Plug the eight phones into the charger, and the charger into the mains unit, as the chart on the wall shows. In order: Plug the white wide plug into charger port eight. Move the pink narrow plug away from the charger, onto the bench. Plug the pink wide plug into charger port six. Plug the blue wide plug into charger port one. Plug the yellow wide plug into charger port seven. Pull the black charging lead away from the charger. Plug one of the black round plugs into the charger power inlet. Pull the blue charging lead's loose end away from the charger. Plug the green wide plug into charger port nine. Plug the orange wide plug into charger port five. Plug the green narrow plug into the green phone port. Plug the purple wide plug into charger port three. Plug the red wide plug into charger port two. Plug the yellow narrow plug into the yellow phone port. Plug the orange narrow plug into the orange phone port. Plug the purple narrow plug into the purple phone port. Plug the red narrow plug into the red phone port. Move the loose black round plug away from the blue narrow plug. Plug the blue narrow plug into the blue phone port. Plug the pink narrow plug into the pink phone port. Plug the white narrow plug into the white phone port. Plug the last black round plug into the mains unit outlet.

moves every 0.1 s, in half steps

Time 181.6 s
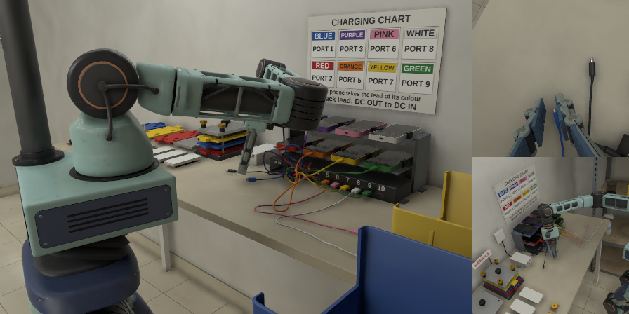C516 R504591537470596502506500600019e532532448

hold
hold
hold
R511506500500502500500
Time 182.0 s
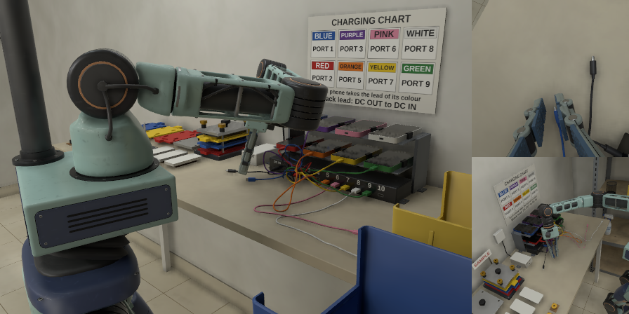C516 R504591536471596501506500600019e532532448

R523512502500504500500
R528518501502504501500
R527520503502504501500
R522522501500504500500
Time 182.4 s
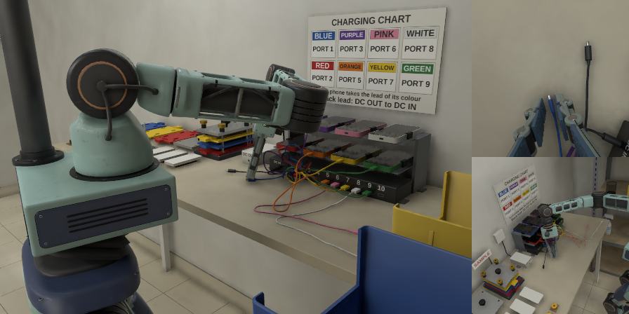C516 R510595537470595503509500600019e533533447

R511520500
R504514500e501496498
R503504499
hold
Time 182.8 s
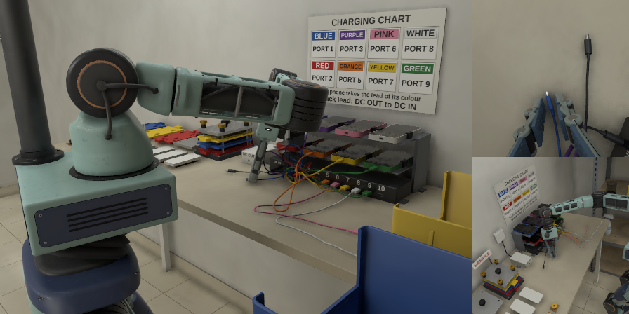C516 R511597537470595503510500600019e533533447

R500500500500500500481
hold
hold
hold
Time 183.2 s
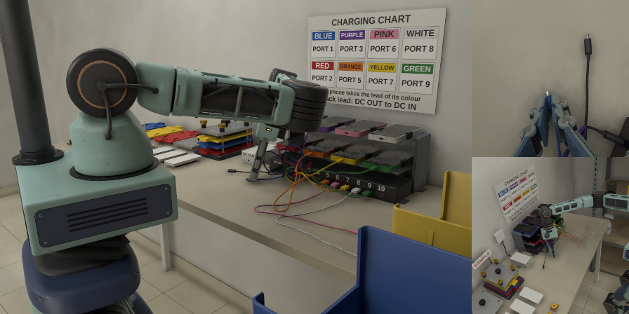C516 R511597537470595503510500600006e533533447

hold
hold
hold
hold
R497484497
